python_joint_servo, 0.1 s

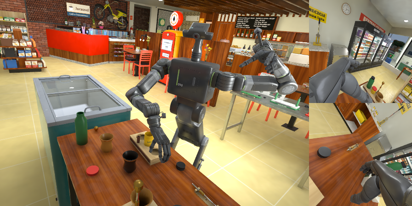R joints 58 6 -65 77 -122 61 149, 500 116 135, 26 -3 -96, 8 100 -1, 78, tips 15 0 125, 21 93 125, 4 94 126, -13 93 122, -27 92 108. L joints 85 120 -23 139 92 -68 106, 269 378 604, 79 -37 -48, -52 -83 -22, 96, tips 15 12 123, 21 -106 124, 4 -106 125, -13 -107 122, -28 -104 102. Torso joints 373. Base. Camera 1116 480 703, -76 -52 -38, -59 80 10
right.servo_j([1.012, 0.110, -1.139, 1.350, -2.135, 1.062, 2.602])
right.gripper.move(0.078)
right.move_thumb(0.015, 0.000, 0.125)
right.move_index(0.021, 0.093, 0.125)
right.move_middle(0.004, 0.094, 0.126)
right.move_ring(-0.013, 0.093, 0.122)
right.move_little(-0.027, 0.092, 0.108)
left.servo_j([1.490, 2.089, -0.409, 2.434, 1.604, -1.192, 1.849])
left.gripper.move(0.096)
left.move_thumb(0.015, 0.012, 0.123)
left.move_index(0.021, -0.106, 0.124)
left.move_middle(0.004, -0.106, 0.125)
left.move_ring(-0.013, -0.107, 0.122)
left.move_little(-0.028, -0.104, 0.102)
torso.move(0.373)
base.move(0.000, 0.000, 0.000)

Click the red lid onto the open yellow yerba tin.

right.servo_j([1.010, 0.116, -1.137, 1.358, -2.133, 1.062, 2.602])
right.move_index(0.021, 0.092, 0.125)
right.move_little(-0.028, 0.095, 0.107)
left.servo_j([1.480, 2.084, -0.393, 2.438, 1.605, -1.198, 1.858])
base.move(0.022, 0.036, 0.016)
